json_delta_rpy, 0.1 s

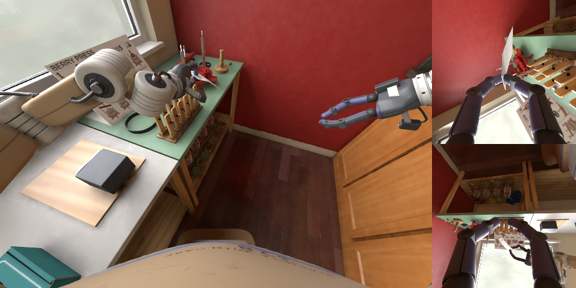R 400 -302 1047, 38 51 -77, -83 56 -4, 13, tips 0 -15 146, 0 15 147. L 573 69 1079, 92 -26 -29, -18 38 -91, 0, tips 0 6 145, 0 -5 146. Base. Head 0 52. Camera 101 -1 1312, 62 0 -79, 0 -100 0

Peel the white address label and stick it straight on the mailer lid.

{"right": {"position": {"x": 0.2, "y": -0.5, "z": -0.2}, "grip": 0.11}, "left": {"position": {"x": 0.3, "y": -0.5, "z": -0.1}}, "base": {"forward": 2.7, "left": -5.1, "turn_left": 2.8}}
